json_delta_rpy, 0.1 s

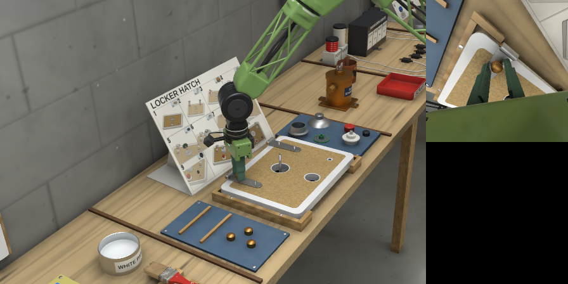R 898 -20 51, 0 0 -100, 16 -99 0, 28. Base. Camera 1112 1419 979, -9 -87 -48, -99 14 -7

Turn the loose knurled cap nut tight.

{"arm": {"grip": 0.35}}
